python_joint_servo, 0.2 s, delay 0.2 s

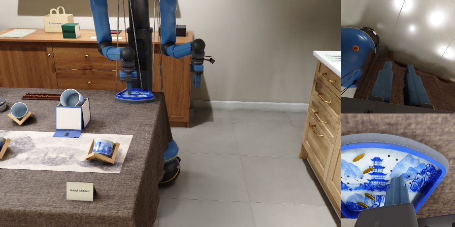R joints -37 6 97 0 -103 23, 394 17 820, 0 0 -100, 23 -97 0, 0. L joints 36 -6 117 0 -111 -114, 331 399 858, 0 0 -100, 98 21 0, 22. Torso joints 700. Base. Camera 2149 398 1515, -90 -7 -42, -8 100 0
right.servo_j([-0.640, 0.101, 1.701, -0.003, -1.804, 0.407])
right.gripper.move(0.000)
left.servo_j([0.633, -0.096, 2.042, 0.002, -1.945, -1.989])
left.gripper.move(0.022)
torso.move(0.700)
base.move(0.000, 0.000, 0.000)

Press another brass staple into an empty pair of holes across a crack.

right.servo_j([-0.637, 0.098, 1.648, -0.002, -1.750, 0.405])
left.servo_j([0.630, -0.091, 2.035, 0.001, -1.945, -1.987])
